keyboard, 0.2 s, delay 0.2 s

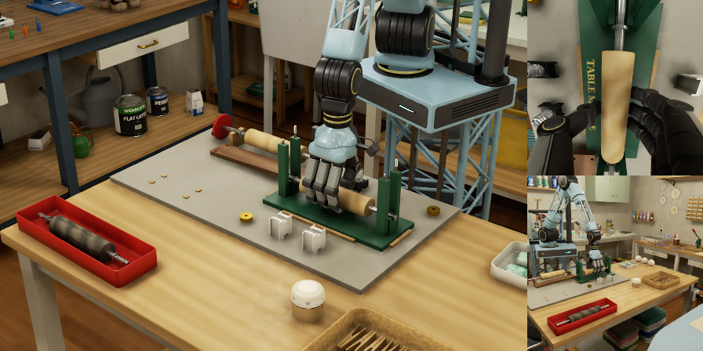R 142 871 1533, 1 100 -1, -65 0 -76, 39, tips 0 -33 176, 30 30 178, 0 30 178, -30 29 178. Base. Camera 936, -1 47 88, 100 2 0

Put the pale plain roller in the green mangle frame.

> z11 thumb 0 -7 0 index 0 6 0 middle 0 6 0 ring 0 7 0
